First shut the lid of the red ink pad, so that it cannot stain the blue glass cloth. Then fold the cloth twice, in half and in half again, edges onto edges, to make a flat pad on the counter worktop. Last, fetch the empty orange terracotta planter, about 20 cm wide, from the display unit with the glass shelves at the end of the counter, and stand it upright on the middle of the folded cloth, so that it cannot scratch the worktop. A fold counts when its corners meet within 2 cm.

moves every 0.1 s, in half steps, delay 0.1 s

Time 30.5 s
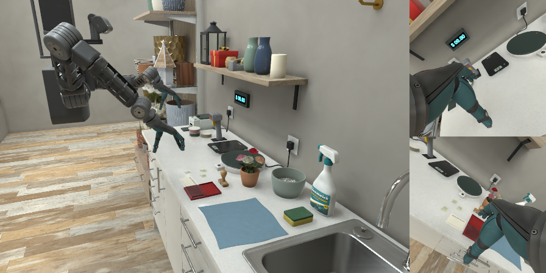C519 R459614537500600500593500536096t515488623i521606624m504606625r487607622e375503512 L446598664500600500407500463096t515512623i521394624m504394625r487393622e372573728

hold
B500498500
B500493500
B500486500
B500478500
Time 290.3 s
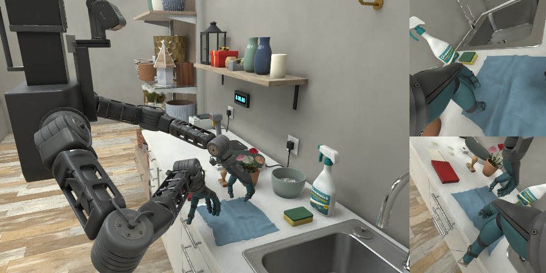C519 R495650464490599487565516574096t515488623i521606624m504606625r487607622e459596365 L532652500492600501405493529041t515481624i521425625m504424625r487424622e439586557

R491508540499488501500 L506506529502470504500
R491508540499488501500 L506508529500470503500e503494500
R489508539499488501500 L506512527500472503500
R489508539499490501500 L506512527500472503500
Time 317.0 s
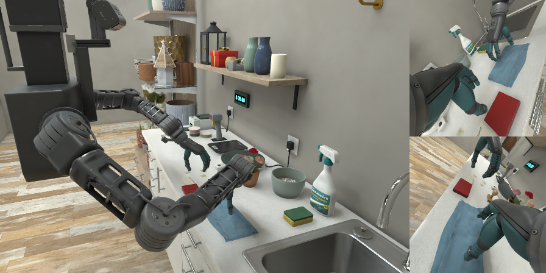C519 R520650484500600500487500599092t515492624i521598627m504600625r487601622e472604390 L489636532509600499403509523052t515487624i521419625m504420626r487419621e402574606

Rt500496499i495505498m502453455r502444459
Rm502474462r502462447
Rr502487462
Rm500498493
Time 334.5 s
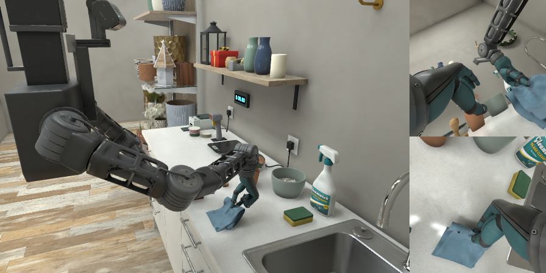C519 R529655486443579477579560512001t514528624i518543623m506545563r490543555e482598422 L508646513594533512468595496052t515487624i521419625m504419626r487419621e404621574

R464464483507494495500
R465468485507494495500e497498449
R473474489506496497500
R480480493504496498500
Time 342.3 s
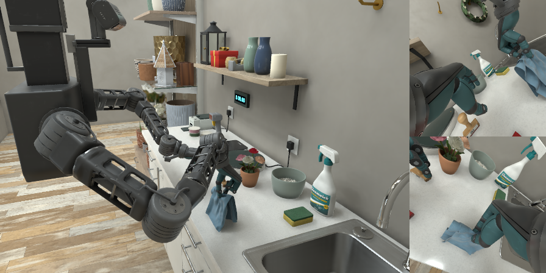C519 R517640481476596490592526529001t514528624i518543623m506545563r490543555e476599393 L504637526553585492417553514052t515487624i521419625m504419626r487419621e410574601

L464494519505502537500
L468498517507508534500
L470504516509516529500
L475506513507522525500
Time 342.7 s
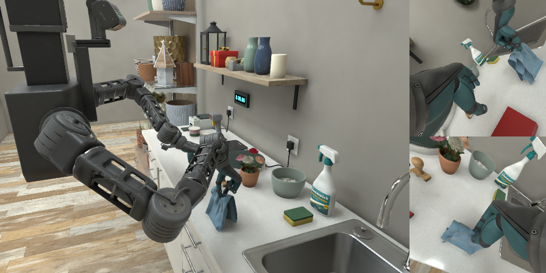C519 R517640481476597490592526529001t514528624i518543623m506545563r490543555e476599393 L496636531530595494407530521052t515487624i521419625m504419626r487419621e409558603

L483510509505524521500
L492512506504522517500e512456484
L496510504504516514500e513472485
L497504500503510508500e511484488
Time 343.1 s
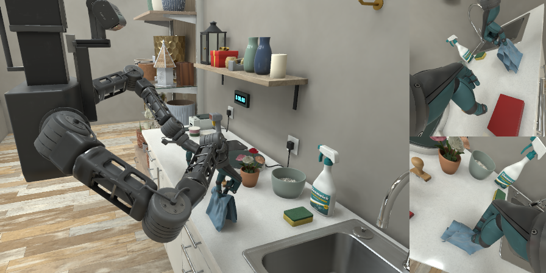C519 R517640481476597490592526529001t514528624i518543623m506545563r490543555e476599393 L492638533515599494408516537052t515487624i521419625m504419626r487419621e409547601

hold
hold
hold
hold
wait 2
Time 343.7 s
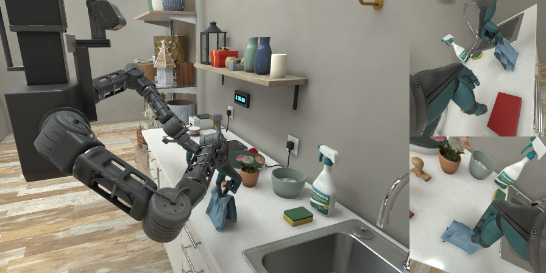C519 R517640481476597490592526529001t514528624i518543623m506545563r490543555e476599393 L492639533513599495409514540052t515487624i521419625m504419626r487419621e411544600

R504488501502500491500
R510476501506498484500
R514466502510498477500
R520462502511498473500
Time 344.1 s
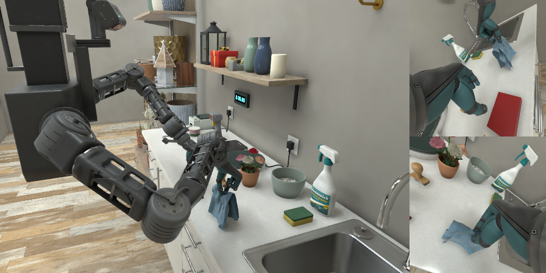C519 R519637481483598493594518530001t514528624i518543623m506545563r490543555e476599392 L492639533513599495409514539052t515487624i521419625m504419626r487419621e411544600

R526466507513498471500
R530474508513498471500
R529484510513498471500e495496485
R527492511511498470500
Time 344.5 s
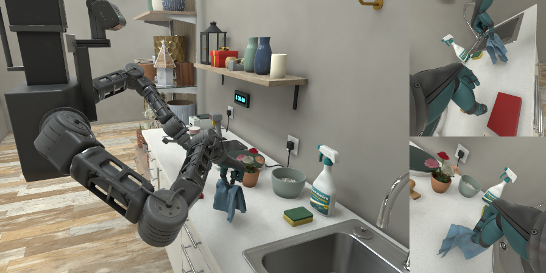C519 R525630483505600502595495532001t514528624i518543623m506545563r490543555e475598388 L492639533513599495409514539052t515487624i521419625m504419626r487419621e411544600

R527496511511500470500
R529498513513500471500
R532500513513498471500
R535502512511498470500 L500500500
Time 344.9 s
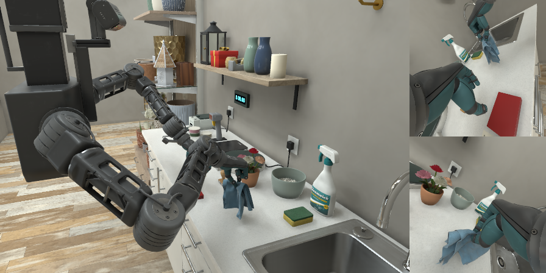C519 R532629486526596510591472531001t514528624i518543623m506545563r490543555e473599386 L491639533513599495409514539052t515487624i521419625m504419626r487419621e411544600

R533502514513500471500
R530502514511500473500
R525502512509500478500
R517500508506500484500
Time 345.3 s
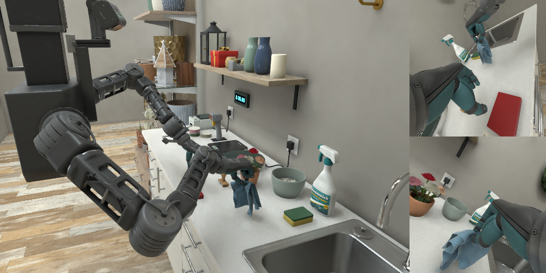C519 R540629489545588517583452529001t514528624i518543623m506545563r490543555e471603386 L491639533513599495409514539052t515487624i521419625m504419626r487419621e411544600

R509500502
hold
R500500500501500499500
hold
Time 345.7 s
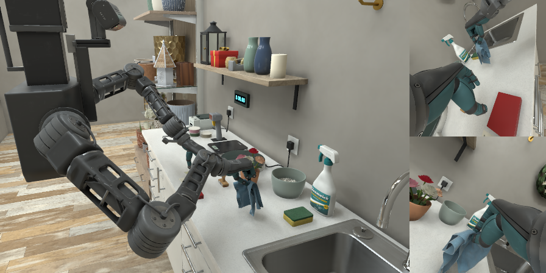C519 R542629489549585519580447528001t514528624i518543623m506545563r490543555e470604386 L491639533513599495409514539052t515487624i521419625m504419626r487419621e411544600

hold
hold
hold
hold
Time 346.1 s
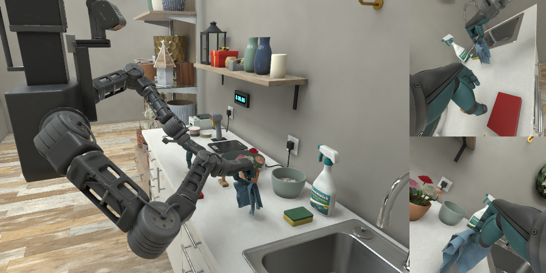C519 R542629489550585519580447527001t514528624i518543623m506545563r490543555e470605386 L491639533513599495409514539052t515487624i521419625m504419626r487419621e411544600

hold
hold
hold
hold
R499498499495496509500 L500500500500502500500
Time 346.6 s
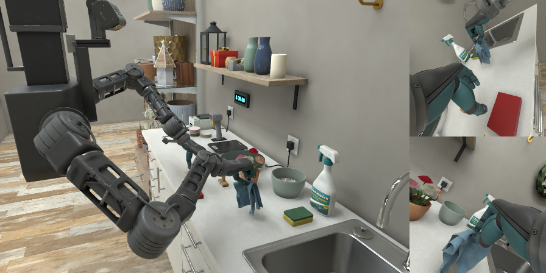C519 R542629489550585519580447527001t514528624i518543623m506545563r490543555e470605386 L491639533513599495409514539052t515487624i521419625m504419626r487419621e411544600

R494494497491492516500
R491492495486488522500e519464493 L500500500500502500500e495510506
R488494495483486528500 L499500499500504500500e492514509
R487492494482486529500 L496500499499504499500e496508504
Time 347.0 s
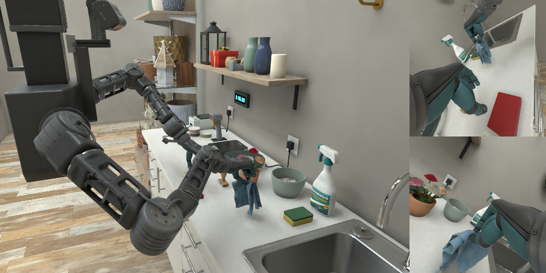C519 R540629489540590517583457534001t514528624i518543623m506545563r490543555e472600385 L491639533512599495410514541052t515487624i521419625m504419626r487419621e410545600

R487492494483486531500 L497500500499504499500e500500500
R487492494483486531500 L499500499500504500500e501498499
R487494494482486532500 L499502499500504500500e503500497
R484494497480486531500 L499500499500504500500e497494500
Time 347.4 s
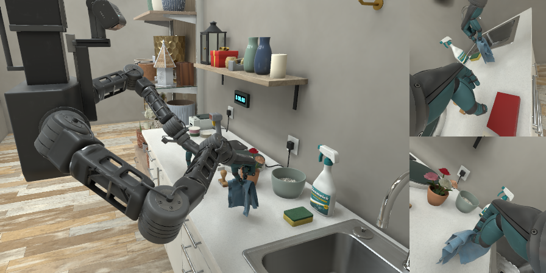C519 R537627487518598508586481547001t514528624i518543623m506545563r490543555e476593386 L491639532513599494411514543052t515487624i521419625m504419626r487419621e410546601

R483494498482486529500 L497500500500504500500
R481496497483484528500 L497500497500504500500
R481496494484482526500 L497498497500504500500
R479498497488476516500 L499500499500504500500
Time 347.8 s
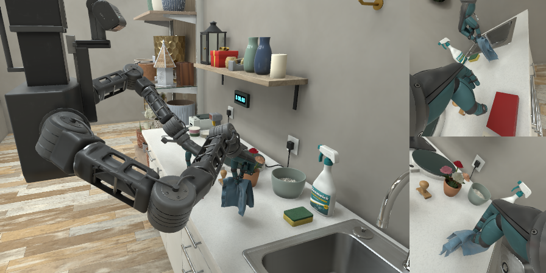C519 R532626486496600496582506557001t514528624i518543623m506545563r490543555e480589390 L490639532513599493412514546052t515487624i521419625m504419626r487419621e409545600

R476496497493468507500 L499500501500504500500
R473498494496464502500 L497500500499504499500
R474498493497462500500 L499500499499504499500
R473500494497462500500 L499500499500504500500
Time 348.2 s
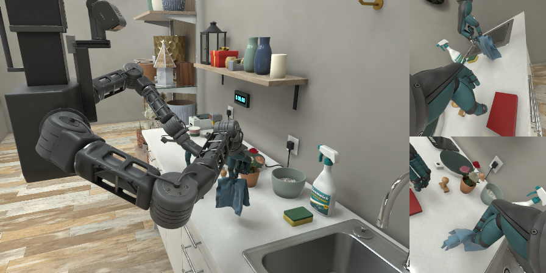C519 R527625485490599488567516573001t514528624i518543623m506545563r490543555e481588391 L490639532513599493414515549052t515487624i521419625m504419626r487419621e409544600

R470500494497462500500 L499500499500504500500
R470500494496464502500 L499500499500504500500
R470502494496464502500 L497502497500504500500
R469500496496462502500 L499500499500504500500
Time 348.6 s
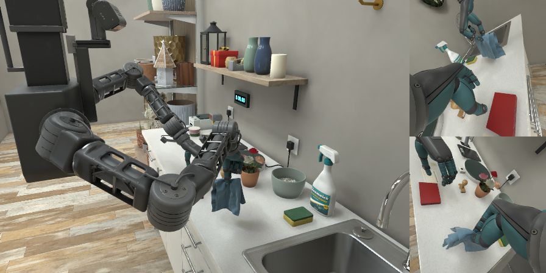C519 R521625483494598483544518588001t514528624i518543623m506545563r490543555e480588388 L490639532513599492415515551052t515487624i521419625m504419626r487419621e410543600

R467500495496462502500 L499500499500504500500
R470500494497464500500e498492493 L499500499500504500500
R470500494499464501500 L499500499500504500500
R470500494497462503500 L499500499500504500500
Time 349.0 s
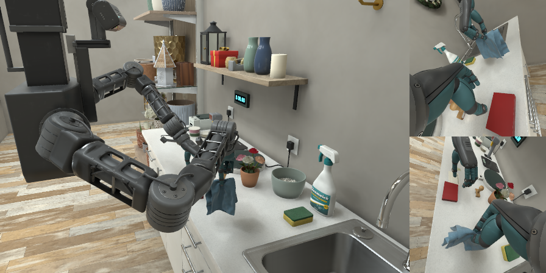C519 R514625482499598480518520596001t514528624i518543623m506545563r490543555e479587387 L489639531513599492417515553052t515487624i521419625m504419626r487419621e410542599

R469502493496462502500 L497500500499504499500
R467500495497464500500 L497498500499504499500
R470500494497464500500 L499500499500504500500
R470500494496462502500 L499500499500504500500
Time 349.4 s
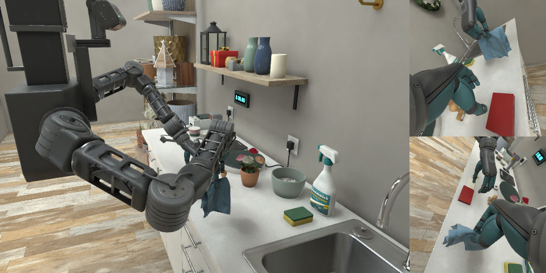C519 R508625481504598479491522597001t514528624i518543623m506545563r490543555e479587386 L489639531513599491419516556052t515487624i521419625m504419626r487419621e410542599

R469500496496462502500 L499500499500504500500
R469502496496464502500 L497500500500504500500
R469502496497464500500 L499500499500504500500
R470500494497462500500 L499500499500504500500
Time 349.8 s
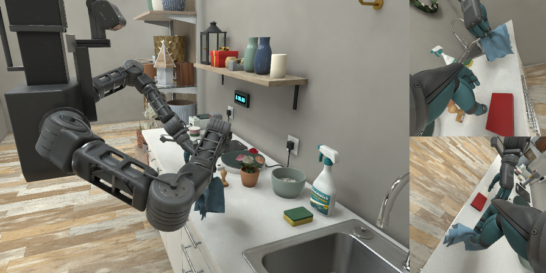C519 R501625480509597478464524590001t514528624i518543623m506545563r490543555e479587387 L488639531513599490420516558052t515487624i521419625m504419626r487419621e410540599

R471502496497462500500 L499500499500504500500
R470502497499464501500 L499500499500504500500
R470500497500464500500 L497500497500504500500
R471500496500462500500 L497500497500504500500
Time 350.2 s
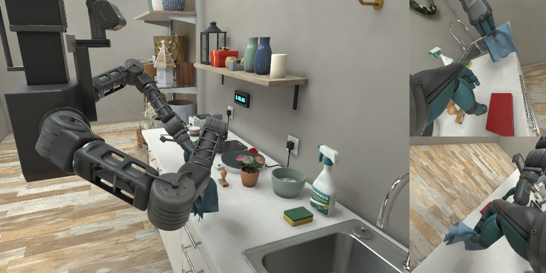C519 R495626480515597480441525577001t514528624i518543623m506545563r490543555e480588389 L488639531512599490422516561052t515487624i521419625m504419626r487419621e411539598

R474502496499462501500 L499500499500504500500
R473502497499464501500 L497500500499504499500
R472500499500464500500 L497500500499504499500
R470500497500462500500e505496507 L496502499500504500500
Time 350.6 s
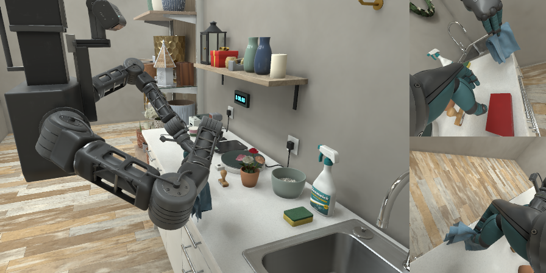C519 R489626479519597485422524558001t514528624i518543623m506545563r490543555e480588391 L488639530513599489424517563052t515487624i521419625m504419626r487419621e411538597

R473502497500462500500 L499500499500504500500
R474502496499464499500 L500500497500504500500
R473502497500464500500 L499500499500504500500
R471500496499462501500 L499500499500504500500
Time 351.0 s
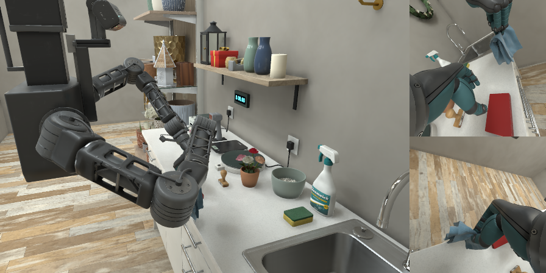C519 R483626479523597491409525534001t514528624i518543623m506545563r490543555e481588392 L487639530512599489426517565052t515487624i521419625m504419626r487419621e412537597

R471500496499462501500
R472500499500464500500 L497500500500504500500
R473502497500464500500 L497500500500504500500
R473502497499464499500 L499500499500504500500
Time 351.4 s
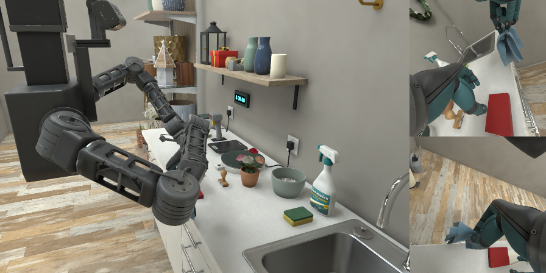C519 R477626478524597498403524508001t514528624i518543623m506545563r490543555e482589395 L487639530512599488428517567052t515487624i521419625m504419626r487419621e412536596

R476502497499466499500 L499500499499504499500
R483500498500474500500e506490508 L499500499
R487500499500482500500e507484501 L500500500500502500500
R494500497500490500500
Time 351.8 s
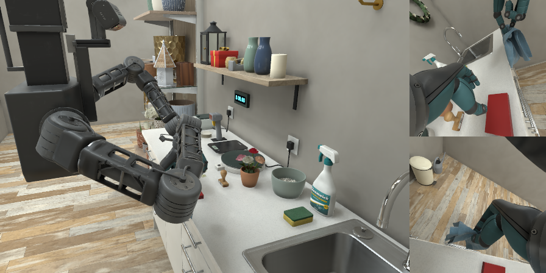C519 R472627478524597504404525484001t514528624i518543623m506545563r490543555e483588397 L486639530512598487430518569052t515487624i521419625m504419626r487419621e412536596

L500500500
hold
hold
hold
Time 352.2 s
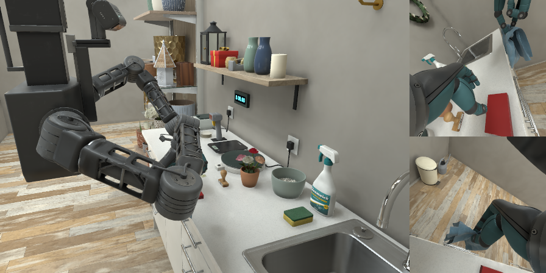C519 R471627478524597505405525480001t514528624i518543623m506545563r490543555e483587397 L486639529512598487430517569052t515487624i521419625m504419626r487419621e413536595

hold
hold
hold
hold
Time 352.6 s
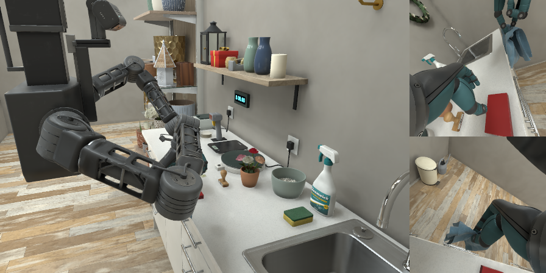C519 R472627478524597505405525480001t514528624i518543623m506545563r490543555e483587397 L486639529512598487430517569052t515487624i521419625m504419626r487419621e413536595

hold
hold
hold
R493514499500500503500
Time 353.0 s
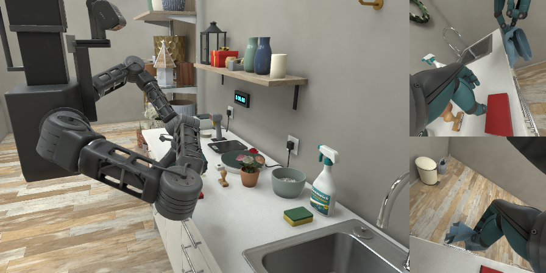C519 R472627478524597505405525480001t514528624i518543623m506545563r490543555e483587397 L486639529512598487430517569052t515487624i521419625m504419626r487419621e413536595

R486530495499500504500
R484546494498500509500
R488554495499500510500
R496560499499502510500
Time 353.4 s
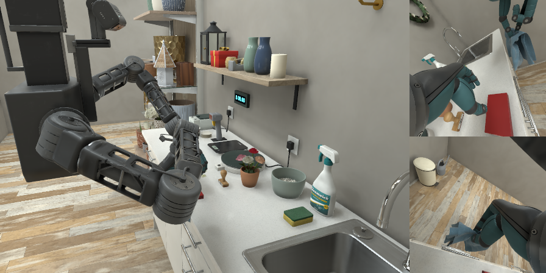C519 R469632477521598504404521480001t514528624i518543623m506545563r490543555e482590397 L486639529512598487430517569052t515487624i521419625m504419626r487419621e413536595

R504560501496502510500
R525546509496500513500
R543530515497502516500
R556516521498504517500
